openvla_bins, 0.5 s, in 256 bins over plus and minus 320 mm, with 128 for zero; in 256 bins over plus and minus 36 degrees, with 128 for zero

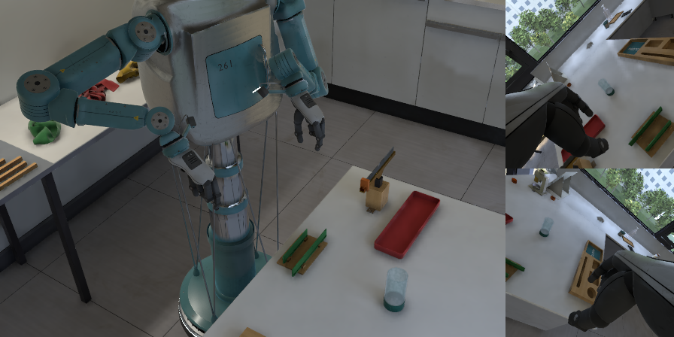R -115 74 1463, 9 77 63, 69 41 -59, 40, tips 15 10 125, 15 85 126, 6 44 74. L 154 -72 1637, 3 83 56, -71 -38 60, 29, tips 15 -17 125, 16 -77 126, 6 -44 74. Base. Camera 1263, -5 -80 -60

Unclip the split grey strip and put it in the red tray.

168 116 150 133 125 116 106 128 124 128 128 131 128 128 128 129 152 122 142 118 112 122 66 128 126 128 128 128 128 128 128 128 128 128 128
